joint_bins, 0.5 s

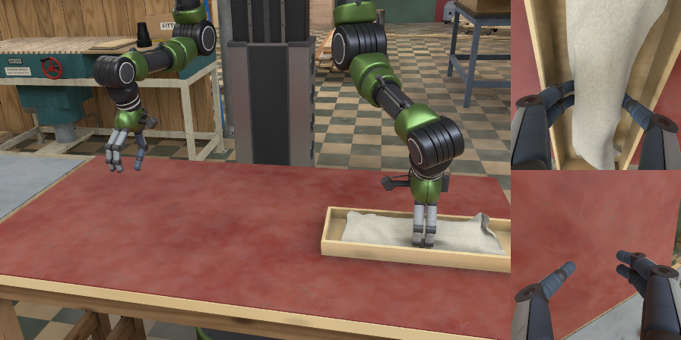R joints 11 -20 112 0 -112 -1, 340 -269 102, 34 -6 -94, 92 -16 35, 59, tips 0 -39 146, 12 38 146, -12 37 147. L joints 30 13 63 -18 -111 -28, 404 439 28, 3 1 -100, -100 -4 -3, 57, tips 0 39 145, 12 -35 147, -12 -35 147. Torso joints 804. Base. Camera 1288 367 559, -87 -27 -41, -28 96 -5

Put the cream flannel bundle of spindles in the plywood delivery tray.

128 128 128 128 128 128 121 128 128 128 128 128 128 128 128 128 130 121 142 128 127 125 151 128 133 128 128 123 128 128 123 128 128 128 128 128
